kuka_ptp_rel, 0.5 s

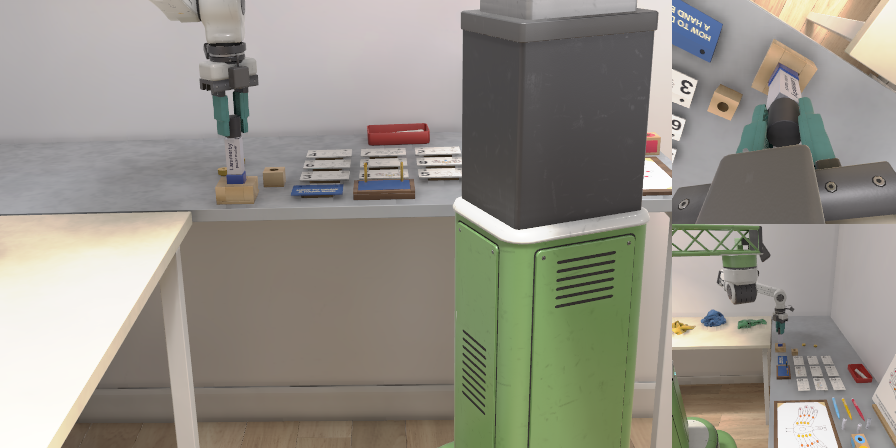R joints -96 91 108 117 -82 -73 140, 608 231 138, 0 0 -100, -31 95 0, 29. Torso joints 448. Base. Camera -1013 587 509, 90 -30 -33, -33 -94 -4

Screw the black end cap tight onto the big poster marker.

PTP_REL {A1 -0.04, A2 0.35, A3 0.08, A4 0.29, A5 -0.06, A6 0.21, A7 18.06}
GRIP(43.9)
